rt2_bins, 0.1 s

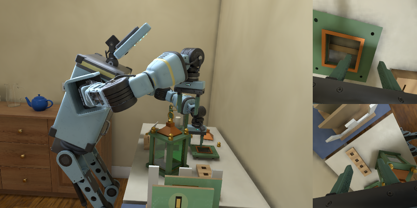R 476 -399 389, 0 0 -100, -93 36 -1, 56. L 595 34 61, 0 0 -100, -100 0 0, 60. Base. Camera 363 -1275 622, -1 97 -24, 100 3 5

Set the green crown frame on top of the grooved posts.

0 128 128 128 128 128 128 125 128 128 122 128 128 128 117 128 128 128
